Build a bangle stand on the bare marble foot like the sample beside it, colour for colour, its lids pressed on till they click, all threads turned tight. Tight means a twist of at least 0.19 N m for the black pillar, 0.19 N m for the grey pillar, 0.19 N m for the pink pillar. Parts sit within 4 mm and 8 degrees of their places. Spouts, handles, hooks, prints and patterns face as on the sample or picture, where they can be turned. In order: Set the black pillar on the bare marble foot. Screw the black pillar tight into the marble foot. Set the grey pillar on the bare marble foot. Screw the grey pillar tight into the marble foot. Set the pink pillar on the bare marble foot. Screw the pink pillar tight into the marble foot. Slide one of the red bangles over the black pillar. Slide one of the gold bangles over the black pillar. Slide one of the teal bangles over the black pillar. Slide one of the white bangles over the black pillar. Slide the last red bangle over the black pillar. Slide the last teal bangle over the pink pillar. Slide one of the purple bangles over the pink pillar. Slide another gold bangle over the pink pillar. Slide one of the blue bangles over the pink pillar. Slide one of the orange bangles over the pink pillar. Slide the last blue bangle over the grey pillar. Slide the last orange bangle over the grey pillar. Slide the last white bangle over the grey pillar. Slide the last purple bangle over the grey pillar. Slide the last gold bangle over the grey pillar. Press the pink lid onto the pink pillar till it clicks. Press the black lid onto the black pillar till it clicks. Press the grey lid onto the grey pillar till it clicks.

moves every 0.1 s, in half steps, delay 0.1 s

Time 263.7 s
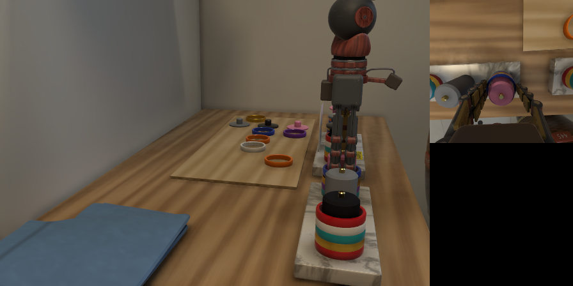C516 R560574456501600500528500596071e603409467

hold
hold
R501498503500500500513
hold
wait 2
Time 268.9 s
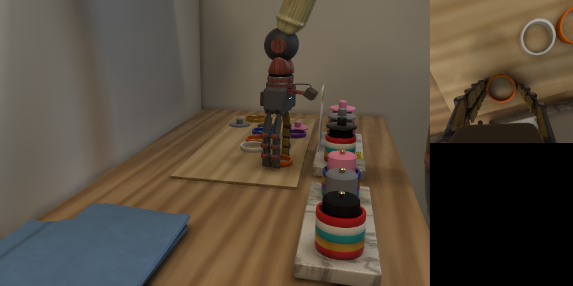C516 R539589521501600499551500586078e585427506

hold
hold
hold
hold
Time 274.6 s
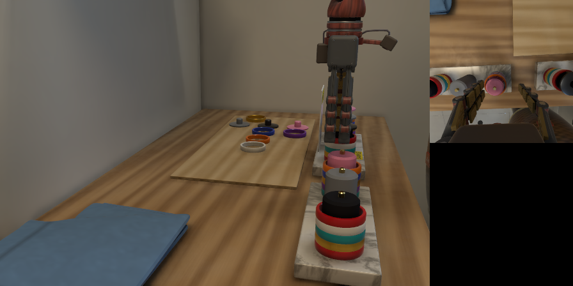C516 R557556464500600500528500596084e613399474

R464494630
R468494631
R472496633
R473502634
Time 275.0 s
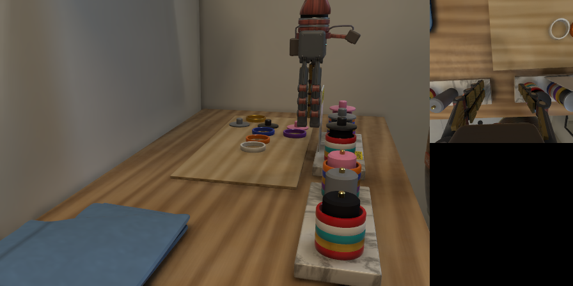C516 R548555494501600498528501596084e609401489

R476508632
R477518631
R479528631
R483534631
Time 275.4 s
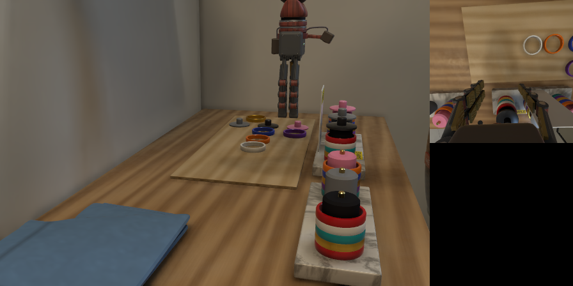C516 R544557519501600498528501596084e604405500

R484536629
R486538628
R488538629
R490536629
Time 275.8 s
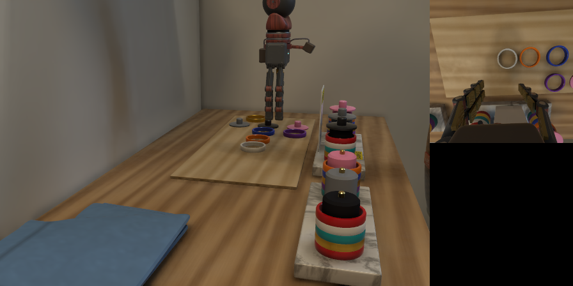C516 R540565546501600498528501596084e598414516

R493538628
R496538625
R498536621
R499532607
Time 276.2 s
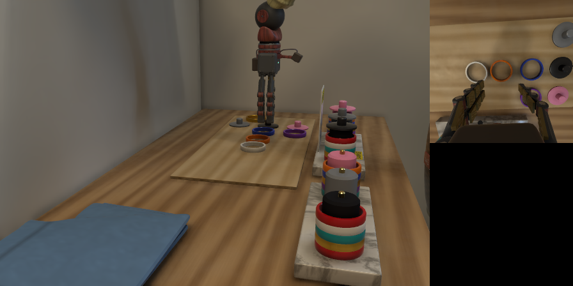C516 R538574574501600498529502596084e594426532

R500526588
R501518563
R500512539
R501504520
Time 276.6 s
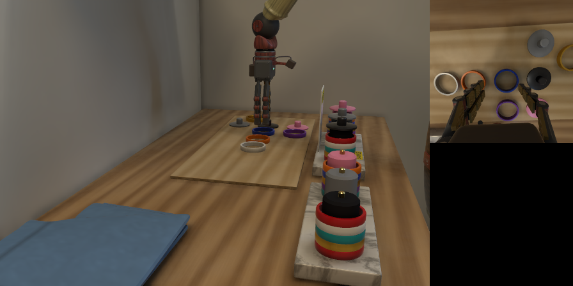C516 R538580593501600498529501596084e593437543

R502500507
hold
hold
hold
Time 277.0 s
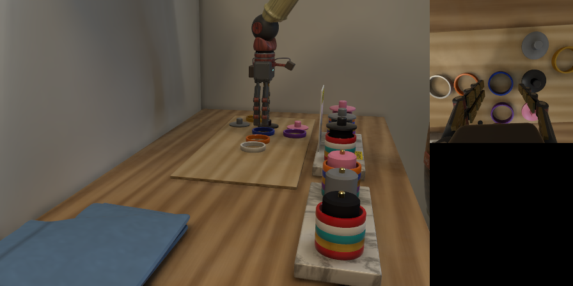C516 R538581596501600499528501596084e593438545

hold
R500496496
R500496494
hold
R501496496
hold
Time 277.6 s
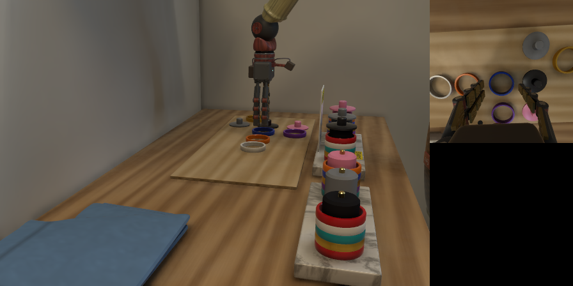C516 R538581596501600499528500596084e593438544

hold
R501504498
R501514498
R503526499
R503532499
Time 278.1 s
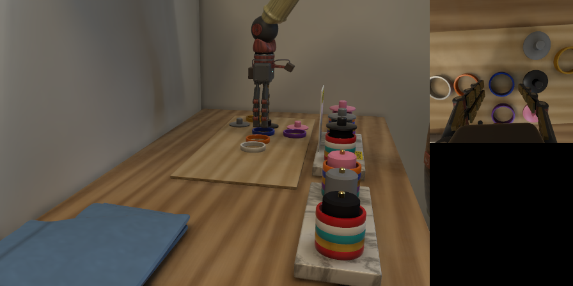C516 R537583596501600499528500596084e593440545

R503526497
R501514498
hold
hold
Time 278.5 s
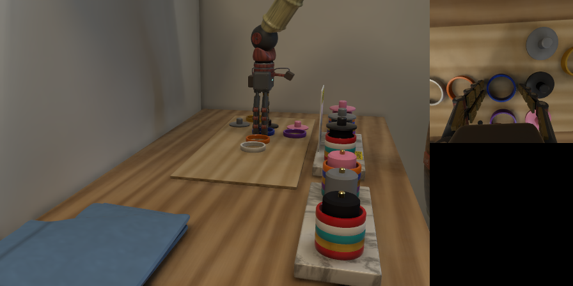C516 R538589596501600499529500596084e591444546

hold
hold
R501498498500500500480
hold
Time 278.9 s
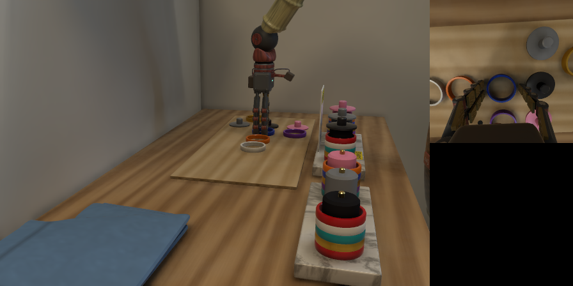C516 R538589596501600499528500596084e591444546

hold
hold
hold
hold
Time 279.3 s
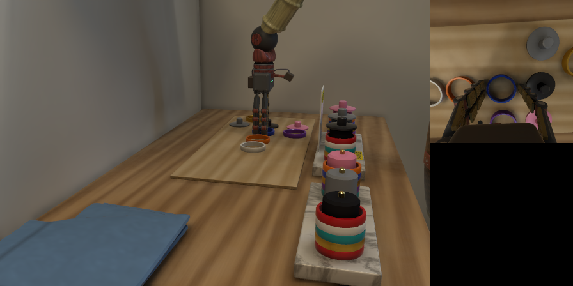C516 R537589596501600499528500596079e591444546

hold
hold
hold
hold
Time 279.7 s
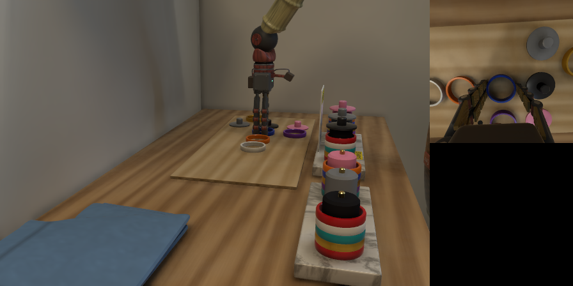C516 R537589596501600499528500596071e591444546

R503494497502500501490
R503482497
R501468496
R498454493
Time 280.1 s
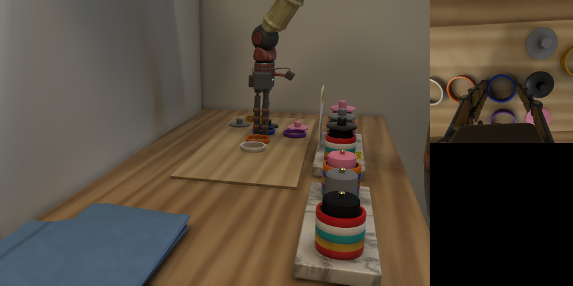C516 R538588596500600500528500596071e591443546

R498450482
R498458456498500499500
R495468429
R494472401
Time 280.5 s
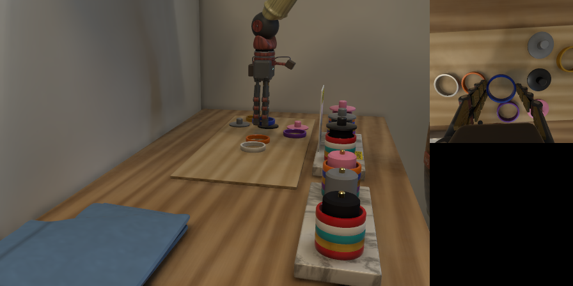C516 R537579587500600500528500596071e593434539

R493470381
R496468372
R500468373
R504470375
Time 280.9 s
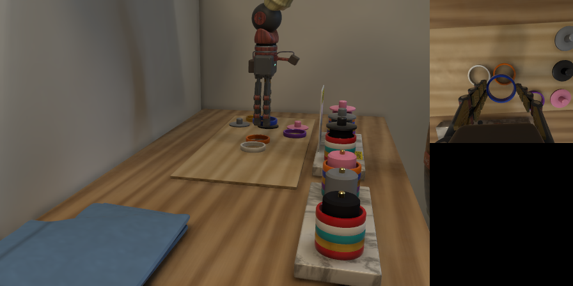C516 R535572562500600500528499596071e593423524

R506470376
R509470373
R511470373
R514472372
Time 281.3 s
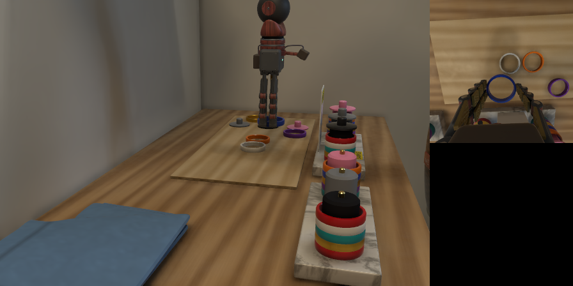C516 R536567538500600501528499596071e595416513

R514472372
R515472375
R517472375
R518472376
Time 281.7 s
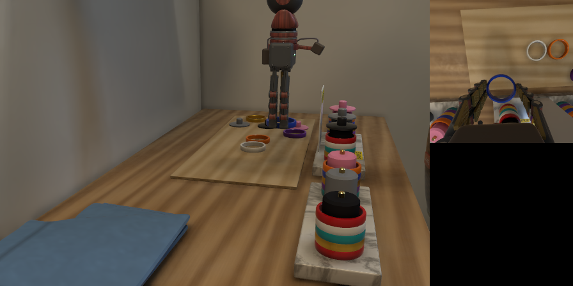C516 R539562511500600501529499596071e599409498

R518472376
R519474374
R521476375
R521482375
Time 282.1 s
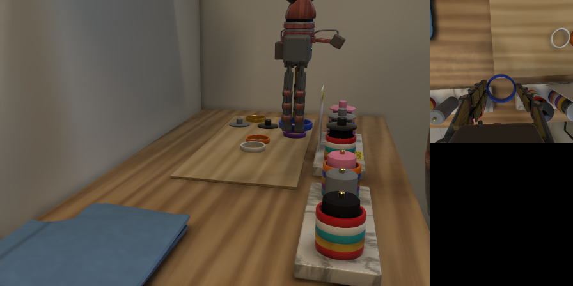C516 R543557484500600501529499596071e605403484

R523488376
R523492376
R523496376
R522498378
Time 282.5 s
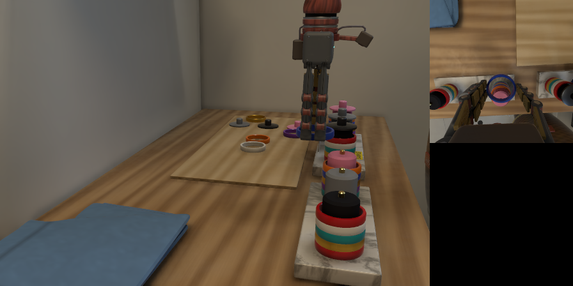C516 R547555457500600501529499596071e609401471

R521502386
R518506406
R515510429
R510510452
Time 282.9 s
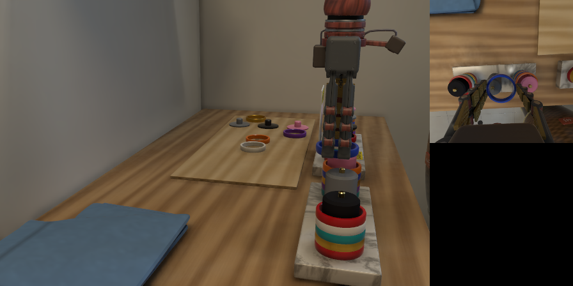C516 R551556435501600501528499596071e610403460

R505506472
R503502488
hold
hold
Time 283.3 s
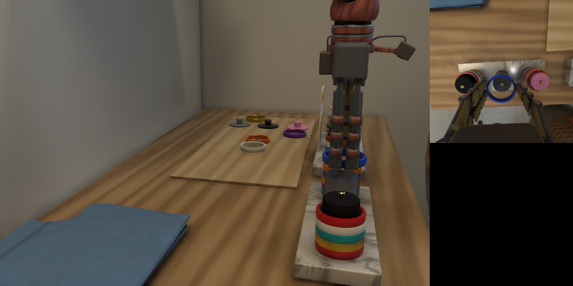C516 R552558429501600500528500596071e609404456

hold
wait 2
R502496505
hold
hold
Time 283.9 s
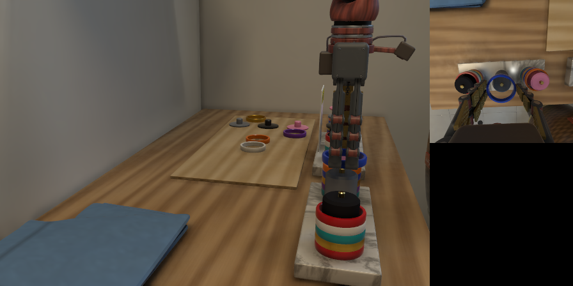C516 R552558429501600500528500596071e609404456

R504498501
hold
hold
R503506503
R503518503
